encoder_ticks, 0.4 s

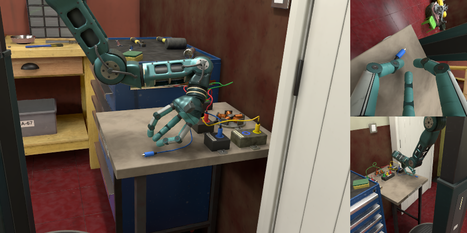R joints -3 23 73 -41 -109 -157, 376 -79 846, -74 -20 -64, -54 75 39, 23, tips 0 -19 152, 17 10 153, -17 10 152. Torso joints 696. Base. Camera 338 -949 1246, 9 93 -36, 100 -9 3
2017,2309,2877,1578,808,258,23,0,-19,152,17,10,153,-17,10,152,696,0,0,2048

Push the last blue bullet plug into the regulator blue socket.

2025,2297,2890,1575,818,248,23,0,-20,152,18,11,153,-17,10,152,696,0,0,2048
